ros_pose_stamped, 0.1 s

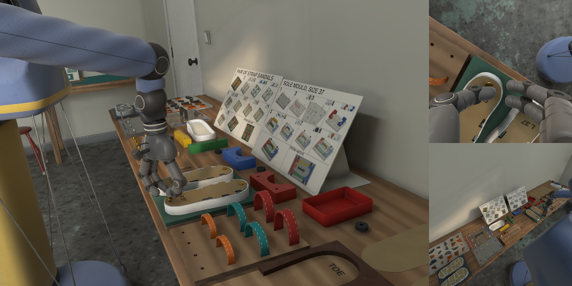R 560 -488 37, 0 0 -100, -71 71 0, 17, tips 0 -20 158, 15 20 160, -15 20 160. Base. Camera 672 -1405 474, 3 95 -32, 99 -7 -9
pose: {position: {x: 0.5595, y: -0.4882, z: 0.0374}, orientation: {x: 0.382, y: -0.924, z: 0.001, w: 0.000}}
gripper: {position: 0.0170}
thumb: {thumb_x: 0.0000, thumb_y: -0.0197, thumb_z: 0.1578}
index: {index_x: 0.0152, index_y: 0.0199, index_z: 0.1604}
middle: {middle_x: -0.0152, middle_y: 0.0199, middle_z: 0.1603}
base: {forward: 0.0000, left: 0.0000, turn_left: 0.000}

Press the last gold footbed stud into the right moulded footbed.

pose: {position: {x: 0.5559, y: -0.4944, z: 0.0357}, orientation: {x: 0.381, y: -0.925, z: 0.000, w: 0.001}}
gripper: {position: 0.0193}
thumb: {thumb_x: 0.0000, thumb_y: -0.0218, thumb_z: 0.1590}
index: {index_x: 0.0152, index_y: 0.0201, index_z: 0.1605}
middle: {middle_x: -0.0152, middle_y: 0.0201, middle_z: 0.1604}
